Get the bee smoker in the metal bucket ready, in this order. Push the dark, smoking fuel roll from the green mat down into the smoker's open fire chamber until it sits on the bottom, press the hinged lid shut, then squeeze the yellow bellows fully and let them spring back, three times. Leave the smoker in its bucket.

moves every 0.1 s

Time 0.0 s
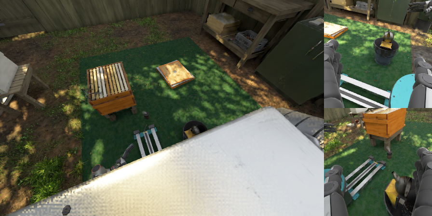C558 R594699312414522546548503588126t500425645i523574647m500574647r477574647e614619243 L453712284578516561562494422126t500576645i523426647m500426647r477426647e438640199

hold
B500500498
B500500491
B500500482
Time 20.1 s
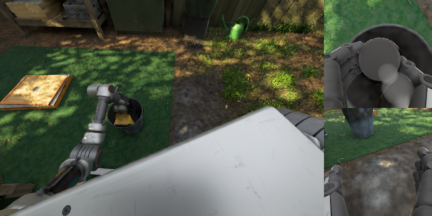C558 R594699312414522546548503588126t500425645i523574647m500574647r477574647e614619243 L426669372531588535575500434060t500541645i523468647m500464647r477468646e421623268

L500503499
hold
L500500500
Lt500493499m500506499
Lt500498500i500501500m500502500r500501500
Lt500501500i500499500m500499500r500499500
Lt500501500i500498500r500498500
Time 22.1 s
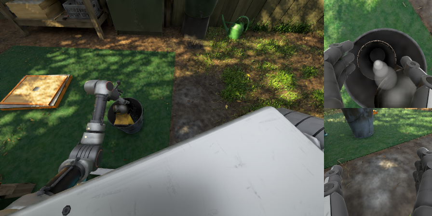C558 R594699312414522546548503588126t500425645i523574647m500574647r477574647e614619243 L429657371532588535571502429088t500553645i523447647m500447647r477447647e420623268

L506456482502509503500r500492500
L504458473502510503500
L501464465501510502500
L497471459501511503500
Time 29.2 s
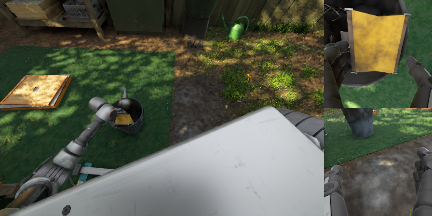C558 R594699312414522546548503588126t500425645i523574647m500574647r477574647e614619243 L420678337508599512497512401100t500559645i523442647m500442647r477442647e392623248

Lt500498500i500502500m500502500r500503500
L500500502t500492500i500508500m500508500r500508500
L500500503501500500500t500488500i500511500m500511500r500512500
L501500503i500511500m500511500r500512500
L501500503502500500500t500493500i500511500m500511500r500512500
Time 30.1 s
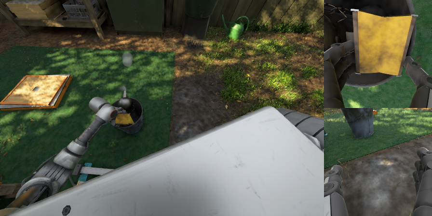C558 R594699312414522546548503588126t500425645i523574647m500574647r477574647e614619243 L421678340508598517497517402080t500552646i523454647m500454647r477454647e392623248

L500500506504500500500t500478499m500511500r500512500
L500500506506500500500t500478497i500516498m500516498r500518498
L500500505506500500500t500479496i500519497m500519497r500520497
L500499504506500500500t500479494i500519496m500519496r500520496
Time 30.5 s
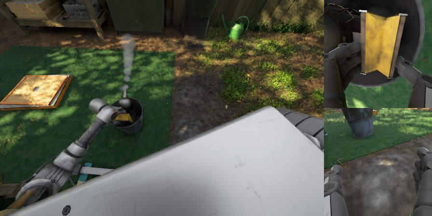C558 R594699312414522546548503588126t500425645i523574647m500574647r477574647e614619243 L420678343508597523497523403054t500537645i523465646m500465646r477465647e393624247

L500499503505500500500t500479494i500517497m500517497r500518496
Lt500480494i500515497m500515497r500516496
Lt500481495i500514498m500513498r500514497
L500499499
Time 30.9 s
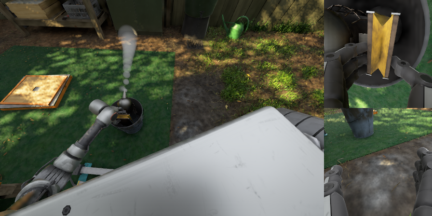C558 R594699312414522546548503588126t500425645i523574647m500574647r477574647e614619243 L421678344508596528497528404035t500529643i523476646m500476646r477476645e392624246

Lt500480495
Lt500485496i500508498m500508498r500510498
L500500499499500500500t500495499i500502499m500502499r500503499
L500500498497500500500t500501500i500499500m500499500r500499500
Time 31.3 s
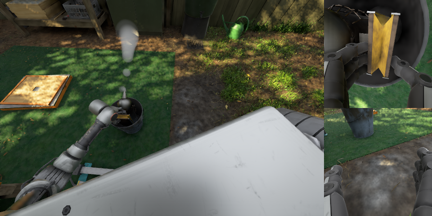C558 R594699312414522546548503588126t500425645i523574647m500574647r477574647e614619243 L421678344508596528498528404036t500530644i523476646m500476646r477476646e392624246

L500500497496500500500t500501500i500499500m500499500r500498500
L500500497495500500500t500500499i500499499m500499499
L500500496495500500500t500498499i500500499m500500499r500500499
L500500495495500500500t500499499i500496499m500496499r500495499
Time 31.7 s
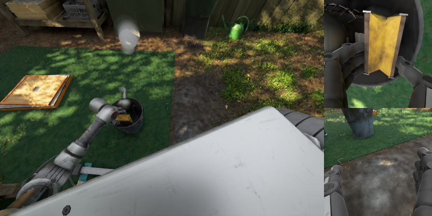C558 R594699312414522546548503588126t500425645i523574647m500574647r477574647e614619243 L420678342507597522498522403050t500538645i523470647m500471646r477471646e393624248

L500499495495500500500t500505500i500489500m500489500r500489500
L500499494495500500500t500511500i500482499m500482499r500482500
L500500493496500500500t500517500i500478499m500478499r500477500
L500499494497500500500t500515499i500481498m500480498r500480499
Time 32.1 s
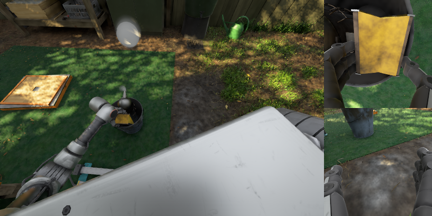C558 R594699312414522546548503588126t500425645i523574647m500574647r477574647e614619243 L421678339508599515498515401076t500549645i523455646m500455646r477455646e393623248

L500499497t500511499m500486499
Lt500505499i500501500m500500501r500501500
Lt500496501i500506502m500507502r500507501
Lt500493501i500507501
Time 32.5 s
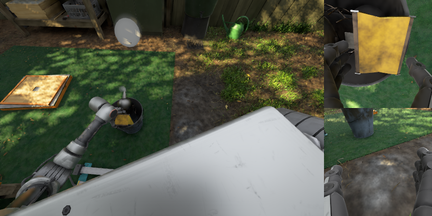C558 R594699312414522546548503588126t500425645i523574647m500574647r477574647e614619243 L420678338507599513498514401099t500560644i523444646m500443646r477444646e392623249

Lt500493501i500505501m500504501r500504501
L500500501t500490500i500508500m500506500r500507500
L500500502t500492500i500513500m500511500r500511500
L500500503501500500500t500504500i500512500m500511500r500512500
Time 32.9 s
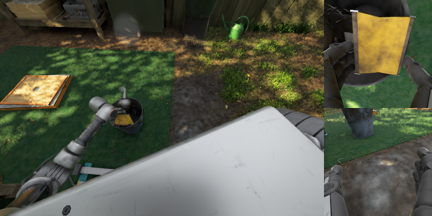C558 R594699312414522546548503588126t500425645i523574647m500574647r477574647e614619243 L420678339507599513498513401084t500553645i523453646m500451647r477452647e393623249

L500500503502500500500i500500501m500511499r500506500
L500500503502500500500i500497500m500512500r500497500
L500500504502500500500t500490501i500502500m500499500r500501500
L501500505503500500500t500478500i500509499m500501500r500507499
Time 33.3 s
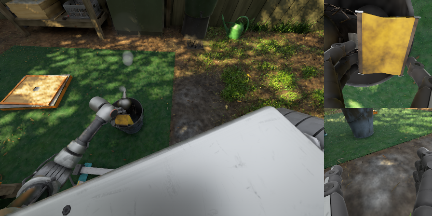C558 R594699312414522546548503588126t500425645i523574647m500574647r477574647e614619243 L420678340507599515498515401082t500560644i523454647m500460647r477456647e393623249

L500500505504500500500t500468499i500514499m500505499r500513499
L500500505505500500500t500471498i500513499m500511499r500512499
L500500505506500500500t500476497i500516498m500516498r500516498
L500500504506500500500t500479496i500520497m500519497r500520497
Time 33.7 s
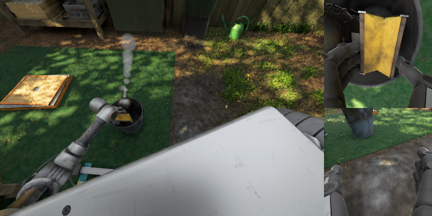C558 R594699312414522546548503588126t500425645i523574647m500574647r477574647e614619243 L421678342507597522498522403054t500537644i523464646m500464646r477464646e393624247

L500500504507500500500t500481496i500520497m500519497r500520497
L500499502t500481496i500519497m500518497r500518497
Lt500482495i500517496m500515497r500516496
Lt500481495i500515497m500514497r500515497
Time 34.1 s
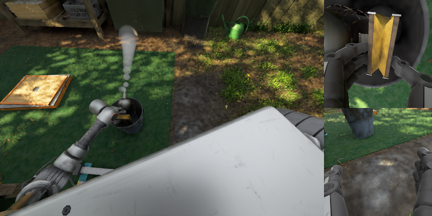C558 R594699312414522546548503588126t500425645i523574647m500574647r477574647e614619243 L421678344507596528498528404035t500529643i523477646m500476645r477476645e393625246

Lt500480494
hold
Lt500479494
L500500499499500499500t500489498i500506498m500505499r500506499
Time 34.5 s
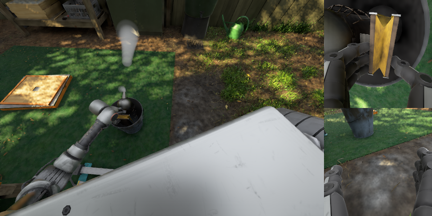C558 R594699312414522546548503588126t500425645i523574647m500574647r477574647e614619243 L421678344507596528498529404033t500530644i523479646m500479646r477479645e393625245

L500500499498500499500t500501500i500500499m500500499r500500499
L500500498496501500500i500499500m500499500r500499500
L500500497495501500500t500501500i500499500m500499500r500498500
L500500496495500499500t500498500i500500499m500500499r500499500
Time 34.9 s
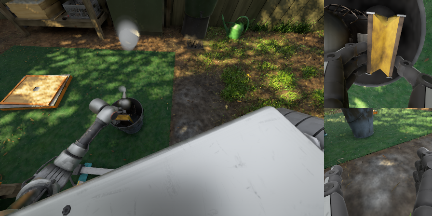C558 R594699312414522546548503588126t500425645i523574647m500574647r477574647e614619243 L421678343507597525497525403043t500536645i523475647m500475646r477475646e393624247

L500500495495500500500t500497499i500501499m500500499
L500500495495500500500t500502499i500491499m500491500r500491500
L500499494495500500500t500508499i500483499m500484500r500484500
L500499494496500500500t500514499i500478498m500477499r500477499
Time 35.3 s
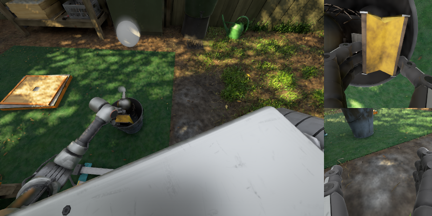C558 R594699312414522546548503588126t500425645i523574647m500574647r477574647e614619243 L420678340508598517498517402064t500545645i523462647m500463647r477463646e393623248

L500500494496500500500t500517499i500477498m500477498r500476498
L500500495497500500500t500514499i500483498m500482498r500482498
Lt500507500i500493500m500494500r500494500
Lt500498501i500504501m500504501r500504501
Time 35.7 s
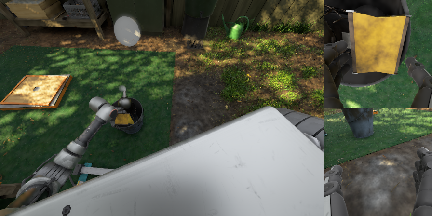C558 R594699312414522546548503588126t500425645i523574647m500574647r477574647e614619243 L421678338508599513498514401103t500561644i523440645m500440645r477440645e393623248

Lt500493501i500508502m500508502r500508502
Lm500507501
Lt500492500i500506500m500506500r500506500
L500500501t500492500i500509500m500509500r500509500
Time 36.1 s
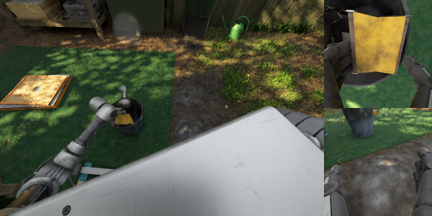C558 R594699312414522546548503588126t500425645i523574647m500574647r477574647e614619243 L421678338508599513498513401088t500554645i523447647m500448646r477448647e393623249

L500500502501500500500t500493500i500512500m500501500r500512500
L500500502t500499500i500499500m500498500r500507500
L500500503502500500500t500495501i500503500m500504500r500503500
L500500504t500484500i500507500m500511500r500506500
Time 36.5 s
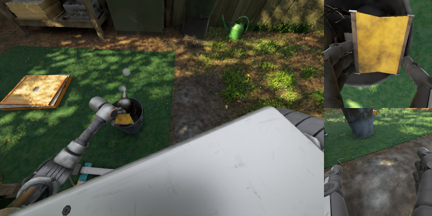C558 R594699312414522546548503588126t500425645i523574647m500574647r477574647e614619243 L421678340508599515497515401085t500553645i523451646m500450646r477453647e393623249

L500500504503500500500t500474499i500514500m500515500r500510500
L500500505504500500500t500477498i500511500m500511500
L500500505504500500500t500478497i500515499m500515499r500514499
L500499505505500500500t500479495i500519497m500519497r500518497
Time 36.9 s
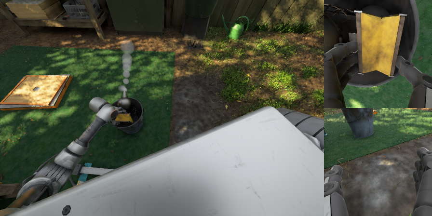C558 R594699312414522546548503588126t500425645i523574647m500574647r477574647e614619243 L421678341508598519497519402058t500537645i523460647m500461647r477461647e393624248

L500499505506500500500t500480495i500520497m500520497r500519497
L500500504507500500500t500481495i500519497m500519497r500518497
L500499503506500500500t500482495i500516497m500516497r500515497
Lt500483496i500515497m500514497r500513498
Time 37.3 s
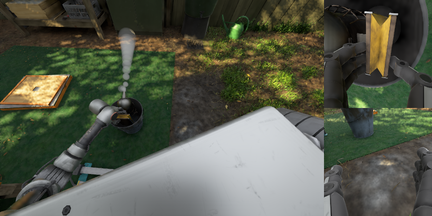C558 R594699312414522546548503588126t500425645i523574647m500574647r477574647e614619243 L421678344507596527497527404035t500527643i523474646m500474646r477474645e393624246

Lt500482495m500513497r500512498
Lt500482495r500512498
Li500512497
Lt500491498i500506499m500506499r500506499
